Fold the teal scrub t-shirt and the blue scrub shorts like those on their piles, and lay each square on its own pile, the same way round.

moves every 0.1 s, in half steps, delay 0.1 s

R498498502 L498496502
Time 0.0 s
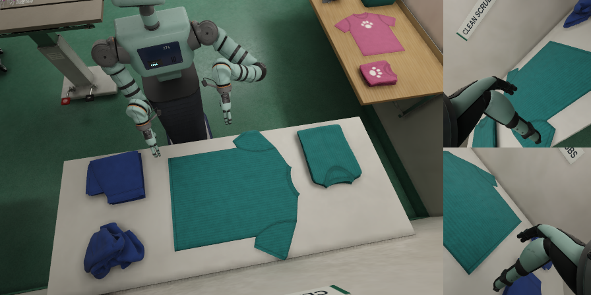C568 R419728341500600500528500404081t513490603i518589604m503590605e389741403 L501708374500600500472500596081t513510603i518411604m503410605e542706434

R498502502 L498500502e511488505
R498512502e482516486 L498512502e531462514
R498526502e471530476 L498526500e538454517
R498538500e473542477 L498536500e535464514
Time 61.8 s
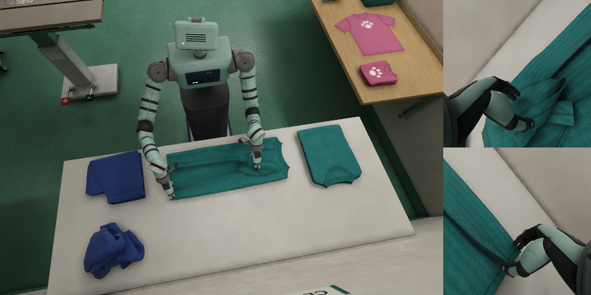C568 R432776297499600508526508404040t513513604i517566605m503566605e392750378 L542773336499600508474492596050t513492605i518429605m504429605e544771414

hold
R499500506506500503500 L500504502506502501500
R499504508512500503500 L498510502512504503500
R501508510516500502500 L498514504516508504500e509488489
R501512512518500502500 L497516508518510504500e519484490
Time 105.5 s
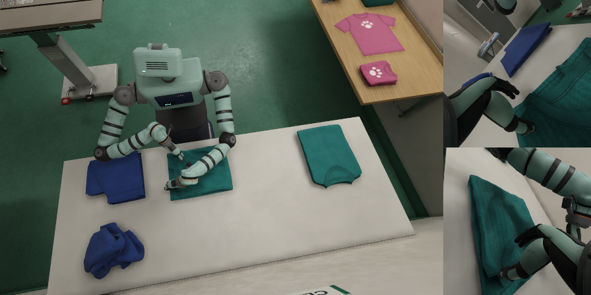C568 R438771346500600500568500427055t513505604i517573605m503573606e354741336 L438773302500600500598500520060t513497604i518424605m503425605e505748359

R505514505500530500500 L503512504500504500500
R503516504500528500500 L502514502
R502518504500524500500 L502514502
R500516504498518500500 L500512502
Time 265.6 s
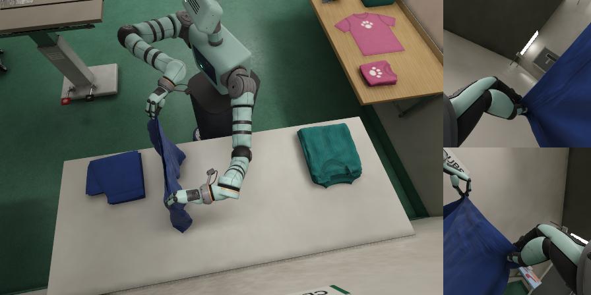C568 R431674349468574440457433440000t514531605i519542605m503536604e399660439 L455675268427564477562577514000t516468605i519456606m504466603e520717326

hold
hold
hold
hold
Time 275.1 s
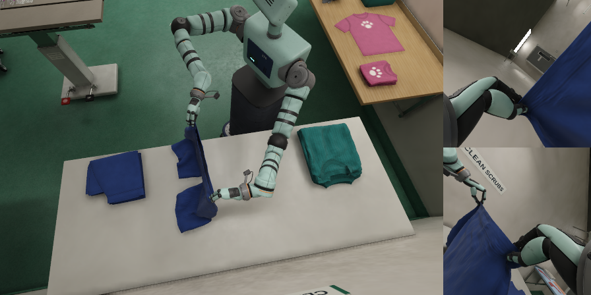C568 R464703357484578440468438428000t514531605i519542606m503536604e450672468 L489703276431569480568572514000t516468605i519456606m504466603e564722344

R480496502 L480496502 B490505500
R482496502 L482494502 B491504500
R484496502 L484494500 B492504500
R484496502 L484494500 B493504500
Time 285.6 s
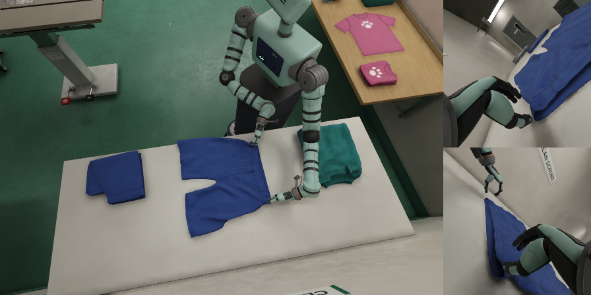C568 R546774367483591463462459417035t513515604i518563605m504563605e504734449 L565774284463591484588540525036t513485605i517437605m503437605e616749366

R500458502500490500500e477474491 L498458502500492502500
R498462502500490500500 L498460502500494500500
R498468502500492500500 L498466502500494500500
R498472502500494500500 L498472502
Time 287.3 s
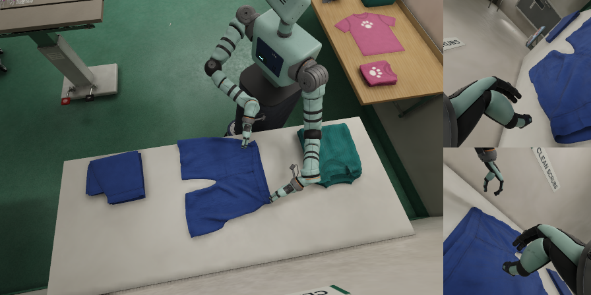C568 R527755354491592463478462410035t513515604i518563605m504563605e485710446 L562755286472594479578535552036t513485605i517437605m503437605e619750367

R436470462502492500500 L493470511504478497500
R436470462502492500500 L493470509504478497500
R436470462502492500500 L493470509506480497500
R436470462502492498500 L493468511506480497500
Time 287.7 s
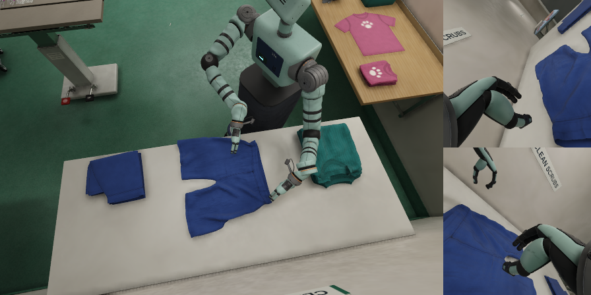C568 R512749345493593464483463409035t513515604i518563605m504563605e482701445 L560749288478595478568531566036t513485605i517437605m503437605e618750367

R436470464500494498500e508460487 L493470511504478497500
R436472464500494500500 L493470509504478497500
R438472464502492500500 L493470509504480497500
R444472467502494500500 L493472509505482495500
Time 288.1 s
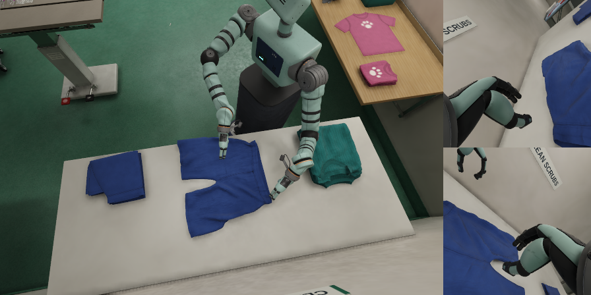C568 R498744336495594465488465407035t513515604i518563605m504563605e483692442 L559743290484597480557526578036t513485605i517437605m503437605e614749365

R449472470500494500500 L493474509504482497500
R459476475 L495478507504486498500
R470482484500496502500 L497484508502490498500
R484492496 L499488506
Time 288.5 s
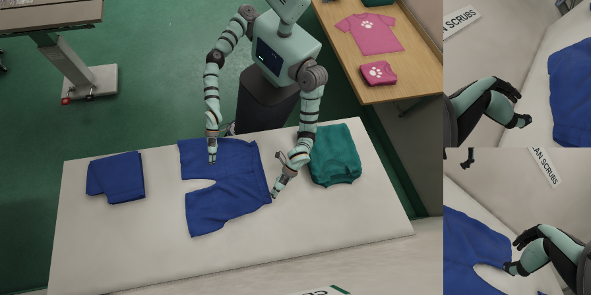C568 R486738328497594466492466406035t513515604i518563605m504563605e493692436 L557738291490598481546521586036t513485605i517437605m503437605e609747362

hold
hold
hold
L500496502
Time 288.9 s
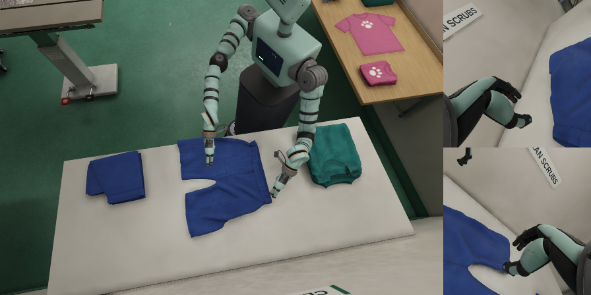C568 R484738327497594466493466406035t513515604i518563605m504563605e494693436 L557737291490598481545521587036t513485605i517437605m503437605e609747362

hold
R503496508
hold
hold
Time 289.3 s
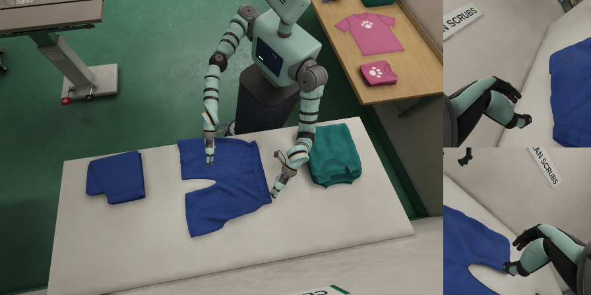C568 R484738327497594466493466406035t513515604i518563605m504563605e493693436 L557737291490598481545521587036t513485605i517437605m503437605e608747361

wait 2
L500496504 B500500501
R501496508 L498496504 B500499502
R501496508500502500500 L496496502500502500500 B501498503
R499494510 L494496501 B501498503
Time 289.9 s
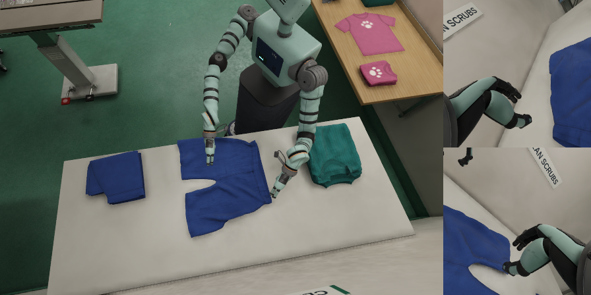C568 R485738327497594466493466406035t513515604i518563605m504563605e492692436 L558738291490598481545521587036t513485605i517437605m503437605e608747362

R497496510500502500500 L494496501 B501498504
R497496510500502500500 L494496501500502500500 B502497505
R499496510500502500500 L494496501 B502496506
R497496510498504500500 L492496501500504500500 B502496507
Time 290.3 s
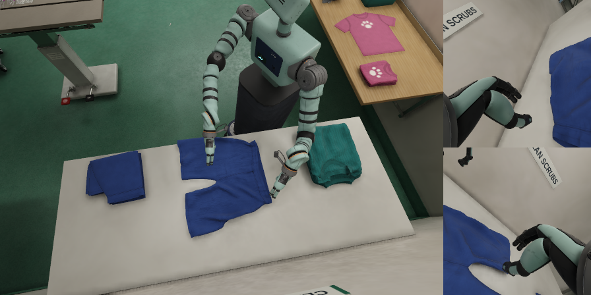C568 R485738327497594466493466406035t513515604i518563605m504563605e490692437 L557738291490598481545521587036t513485605i517437605m503437605e608747362

R495496511 L490496503 B502496508
R494496513500504500500 L490496501500504500500 B502495508
R496496514 L490496501500504500500 B503494509
R494496513500504500500 L488496501500504500500 B503494510
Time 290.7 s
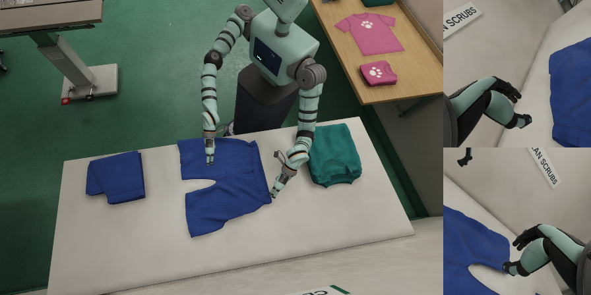C568 R484738327497594466492466406035t513515604i518563605m504563605e486690437 L557738291490598482545521587036t513485605i517437605m503437605e607746363

R492496513500504500500 L486496500500504500500 B503494511
R492496513500504500500 L486496498500504500500 B504493512
R494496513500506500500e494486503 L484496498500504500500 B504493513
R492496515500506500500e494484503 L482496500498506500500 B504493513
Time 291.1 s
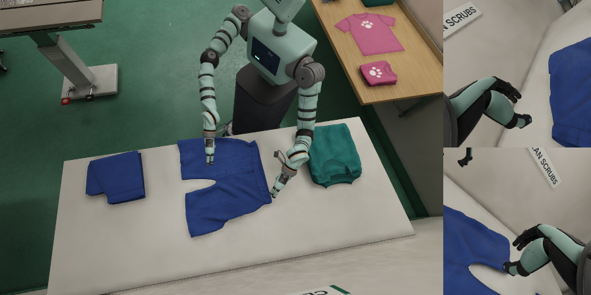C568 R485738327497594466493466406035t513515604i518563605m504563605e481687436 L557738291490598482545520587036t513485605i517437605m503437605e606745365

R490496515500506500500e491490505 L484494500498506500500 B504492514
R492496515500506500500e493490505 L484494500500506500500 B504491515
R490498517500506500500 L480496500500506500500 B504491515
R488496519500506500500 L480494498500506500500 B505491516
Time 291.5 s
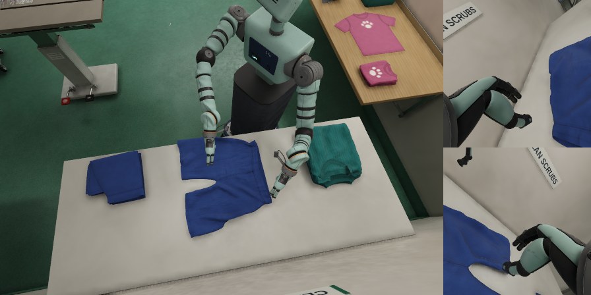C568 R485738327497594466493466406035t513515604i518563605m504563605e478685435 L557738291491598482545520587036t513485605i517437605m503437605e606745366

R490498519500506500500 L480496498500506500500 B505490517
R488496517500506500500 L478498497500508502500 B505490517
R488496517500508500500 L476496499500508502500 B505490517
R488496519500508500500 L478496497500508500500 B506490519
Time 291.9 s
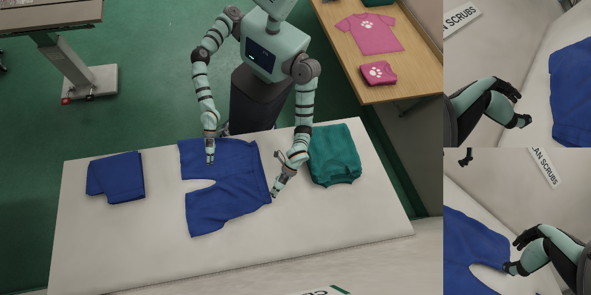C568 R485738328497594466493466406035t513515604i518563605m504563605e472683434 L557738291490598482545521587036t513485605i517437605m503437605e604743368

R488498519500508500500 L478496497498508500500 B506489520
R486498516500508500500 L476496497498508500500 B506488519
R486498518500508498500 L474496497500508500500 B506488520
R485496520500508500500e489492507 L472494499500508500500 B506488521
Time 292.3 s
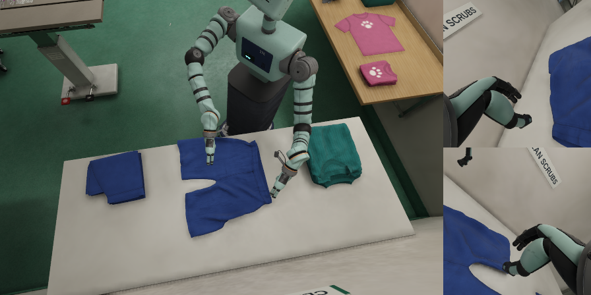C568 R485738328497594466493466406035t513515604i518563605m504563605e465683432 L557738291490598482546521587036t513485605i517437605m503437605e603742371

R486496518500508500500 L474494497500508500500 B506488521
R486498518500508500500 L474496497500508500500 B506488521
R484498518500508500500 L472496497500508500500 B506488522
R483496520500510500500 L472496497500508500500 B507487522
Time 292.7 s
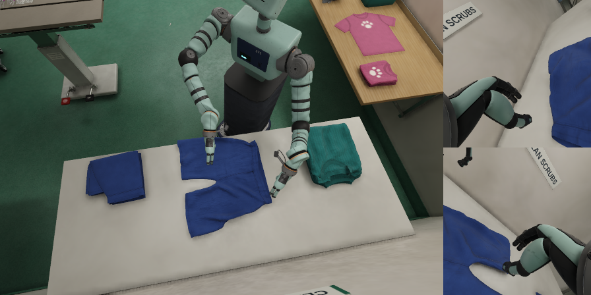C568 R485738328497594466493466406035t513515604i518563605m504563605e458681430 L557738292491598482545520587036t513485605i517437605m503437605e601740373

R483496520500510500500 L470496496498510502500 B507487523
R481498520500508500500 L468496496498510500500 B507487523
R481496520500508500500 L472496497500508500500 B507487523
R485496520500510500500 L472494497500510502500 B507486523
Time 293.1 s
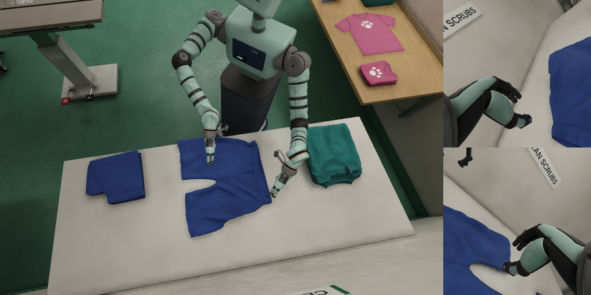C568 R485738328497594466493466406035t513515604i518563605m504563605e451681426 L557738292491598482545520587036t513485605i517437605m503437605e598739376

R483498520500510500500 L470496496500510500500 B507486524
R481498520500510500500 L468496496500510500500 B507486524
R481496520500510500500 L468496496500510500500 B507486524
R483496520500510500500e491492505 L468496496498510500500 B507486525
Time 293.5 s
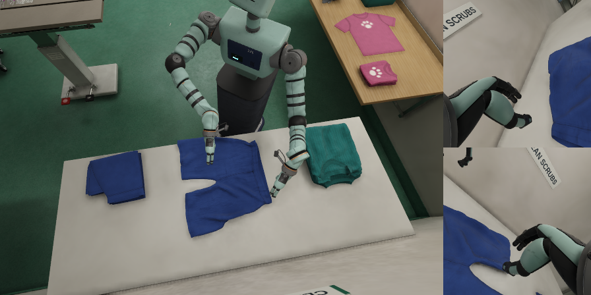C568 R485738328497594466493466406035t513515604i518563605m504563605e442681421 L557738292490598482545520587036t513485605i517437605m503437605e594736379

R483498520500510500500 L468496496498510500500 B508486525
R481496520500510500500 L470496496500508500500 B508486524
R479498520502510500500 L468496494500510500500 B507486524
R481498520502510500500 L468496496500510500500 B507486525
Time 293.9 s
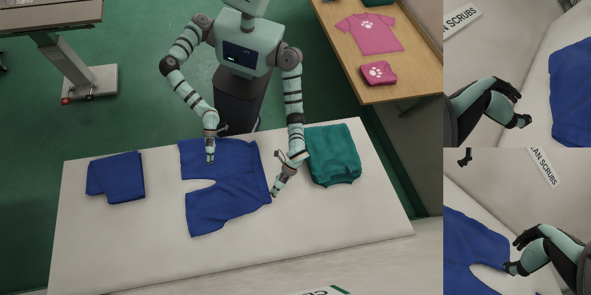C568 R485737328497594465493465407035t513515604i518563605m504563605e438680416 L557738292491598482545521587036t513485605i517437605m503437605e592735380

R483496522500510500500 L470494498500510500500 B507486525
R481496520500510500500 L470496496500510500500 B507486525
R481496520500510500500 L468496494500510502500 B508486524
R481498520500510500500 L466496496500510502500e475494489 B508486524
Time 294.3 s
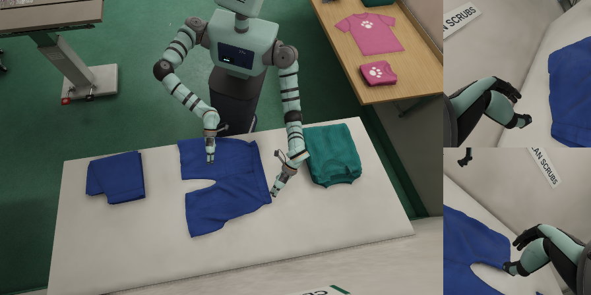C568 R485738329498594466493466406035t513515604i518563605m504563605e433679410 L558738292491598482545520587036t513485605i517437605m503437605e589733383

R480498518500508500500 L466496496498510500500 B507486524
R482496518500508500500 L470496496498508500500 B507486524
R483496522500510500500 L470494496500508500500 B507487524
R483496520500510500500 L470494496500510500500 B507487524
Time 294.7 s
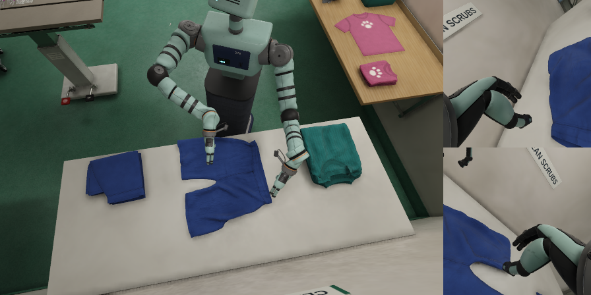C568 R485738328498594466493466406035t513515604i518563605m504563605e427679404 L557738292490598482545521587036t513485605i517437605m503437605e585731385

R484496518500510502500e498492502 L470496496500510500500 B507486524
R482498518500510500500 L470496494500510500500 B507486523
R480498518500510500500 L470496496500508500500 B507487522
R482498518500508500500 L470496496498508500500 B507488522
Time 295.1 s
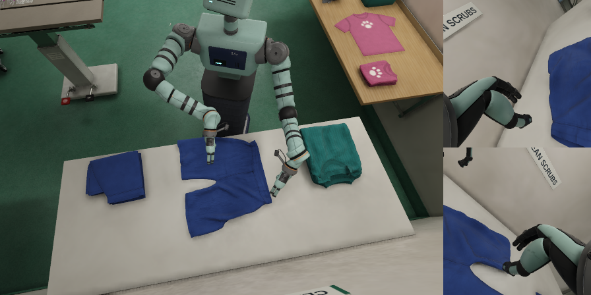C568 R485738329498594466493466406035t513515604i518563605m504563605e423678395 L558738293490598482545520587036t513485605i517437605m503437605e580728386

R484496518500508500500 L470496496498508500500 B507488523
R486496518500510500500 L472496497500508500500 B506487522
R486496518500508500500 L474496497500510500500 B506487521
R482498518500508500500 L472494499500510500500 B506488521
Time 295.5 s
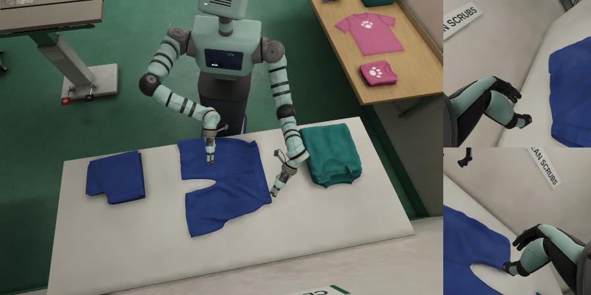C568 R485738329498594466493466406035t513515604i518563605m504563605e421677390 L558738293491598482544521587036t513485605i517437605m503437605e578727387

R482498516500508500500 L472496497500508500500 B506489521
R484496514500508500500 L474496495500506500500 B506489520
R488496515500508500500 L476498497500508500500 B506489519
R486498514500508502500 L476496497500508500500 B506489519
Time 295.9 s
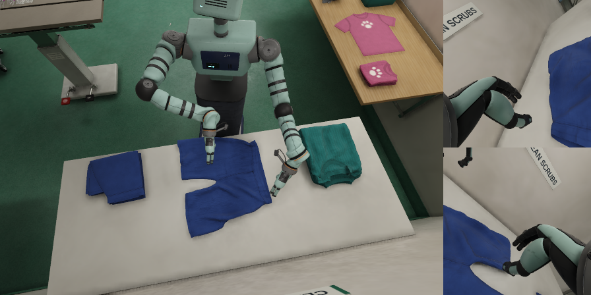C568 R485738329498594466493466406035t513515604i518563605m504563605e419677383 L558737293491598482544521587036t513485605i517437605m503437605e575725388

R486498516500508502500 L476496497500506500500 B505489518
R486496516500508500500 L476496499500506500500 B505490517
R486496514500506500500 L476494499498508500500 B505490517
R488498513500506500500 L478496497498508500500 B505490517
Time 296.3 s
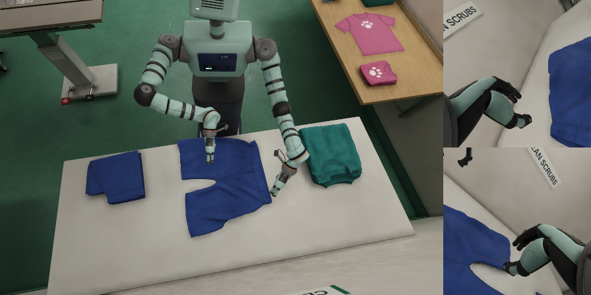C568 R485738329497594466493465406035t513515604i518563605m504563605e419677377 L558738293491598482544520587036t513485605i517437605m503437605e572724389

R486498512500506500500 L480498498500506500500 B505491516
R486496512500506500500 L480496498500506500500 B505492515
R491496511500506500500e502492500 L482496498500506500500 B504492514
R491496511500506500500 L482496500500504500500 B504492514
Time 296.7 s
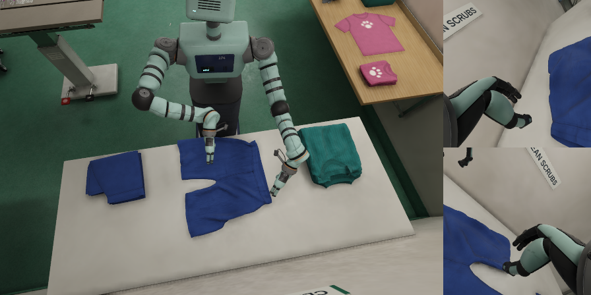C568 R485738329498594466494465406035t513515604i518563605m504563605e418676371 L558738293491598482545521587036t513485605i517437605m503437605e570722389

R490498513500506500500 L482494500500504500500 B504492513
R490498513500506500500 L484494500500506500500 B503493512
R491498511500504500500 L484498500 B503494511
R491496509500504500500 L486496500500504500500 B503494511
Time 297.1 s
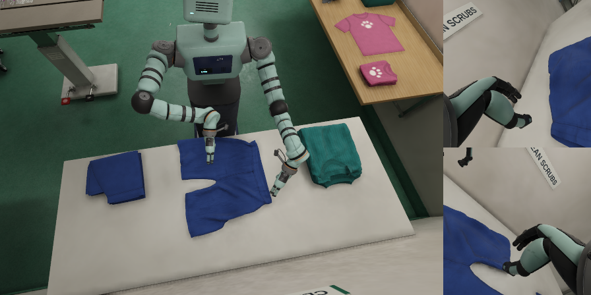C568 R485738329498594466493465406035t513515604i518563605m504563605e419675366 L558738293491598482545520587036t513485605i517437605m503437605e568721389

R493496509500504500500 L488496499 B503494510
R493498507500504500500 L488496499500504500500 B503495509
R493498507 L488496501 B502495508
R493496507500502500500 L490496501498502500500 B502495507
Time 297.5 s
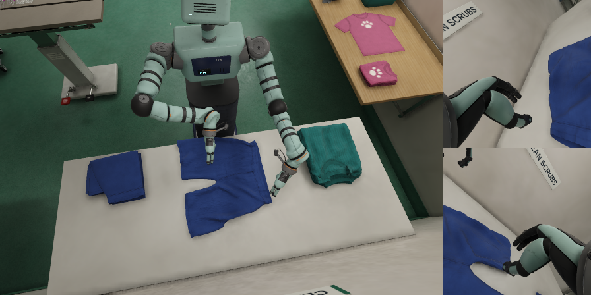C568 R485738329498594465493465406035t513515604i518563605m504563605e419675363 L558737293491598482544520587036t513485605i517437605m503437605e566720389

R493496507500504500500 L492496503498502500500 B502496507
R495496507 L492496503500502500500 B502497506
R497496506 L494498501500502500500 B501498505
R498498504500502500500 L496498502500502500500 B501498504
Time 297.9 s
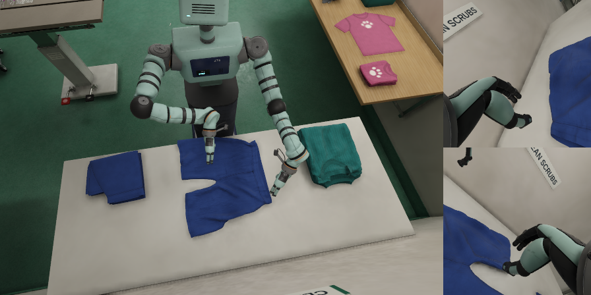C568 R485737329498594466494466406035t513515604i518563605m504563605e419674361 L558737293491598481544521587036t513485605i517437605m503437605e565720390

R497498506 L496496503 B501498503
L496496502500502500500
L496496502 B500499501
hold
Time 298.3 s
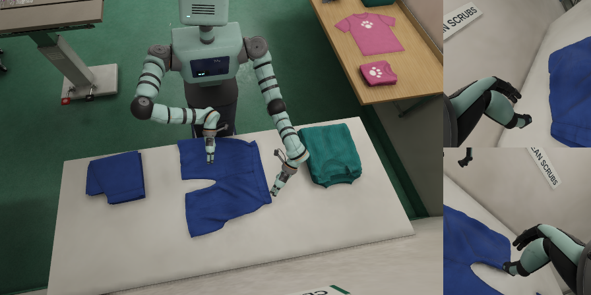C568 R485738329498594466494466406035t513515604i518563605m504563605e419674360 L558738293491598482544521587036t513485605i517437605m503437605e565720390

hold
hold
R489498491 L496498502500498500500
R477498477502498500500t500501500 L490498501500496500500t500495499i500502500m500501500
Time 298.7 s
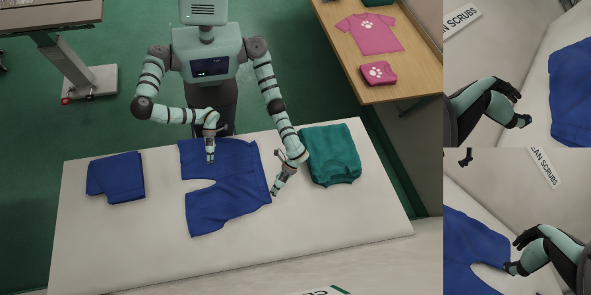C568 R485738329498594466494466406035t513515604i518563605m504563605e419674360 L558738293491598482545521587036t513485605i517437605m503437605e565720390

R466498468 L484498500502494500500t500499500i500501500
R457500459502498500500 L480498498502492498500
R452500450502498500500 L478496497500490498500
R448498445502498498500 L478496497500488500500
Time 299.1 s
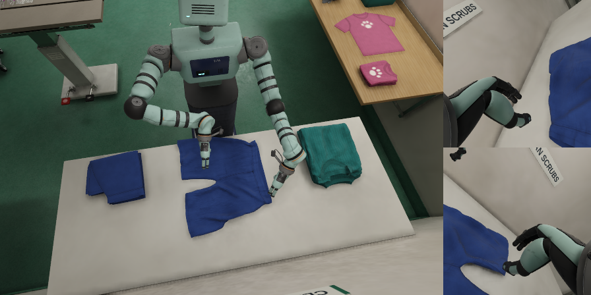C568 R477738320498595467495467406035t513516604i518563605m504563605e408675361 L554738292492598482540519590033t512484604i517438605m503437605e563721389

R446500445504496498500 L478500497502488500500
R446500445e460500511 L476500497502490500500
R446500445502498500500e469498510 L476498497502490498500
R446498443502496500500e471500511 L478500497502488498500
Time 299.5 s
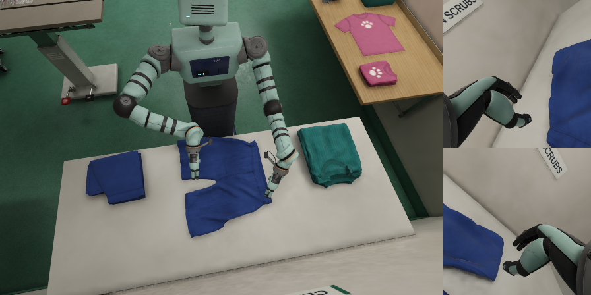C568 R467739309499595470497470405034t513516604i518563605m504563605e401675363 L550738291493598483533518593034t512484604i517438605m503438605e561722389

R446498443502496500500 L478500497502488500500
R446498445502498500500 L478498497502490500500
R448498445502498500500 L478498497502490500500
R448500443502496498500 L478500497500488500500
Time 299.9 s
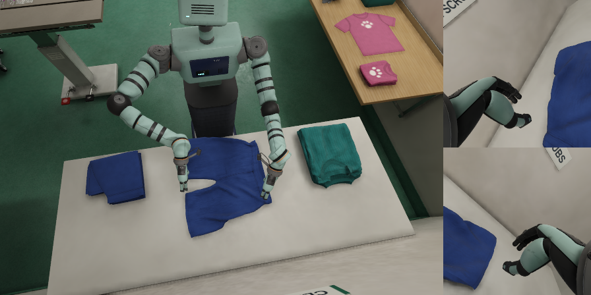C568 R455739295499596472499472404034t513516604i518563605m504563605e394676365 L545739290495599484525516596034t512484604i517438605m503438605e557722388

R448500443502496498500 L478500497500488498500
R448498445502498500500 L480500498502490498500
R452498450502498500500 L480500500502490500500
R459498457502498500500e513504493 L484498500502490500500
